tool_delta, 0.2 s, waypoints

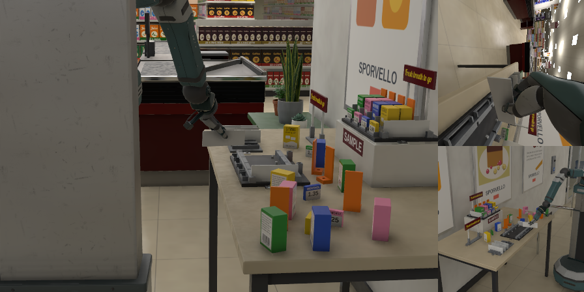R 16 385 1717, 61 75 26, -34 -4 94, 0, tips 16 39 125, 21 54 126, 4 54 126. Base. Camera 1348, 0 24 97, 100 -1 0

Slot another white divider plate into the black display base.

R500500499t502509497i499494498m500497498 B500500443
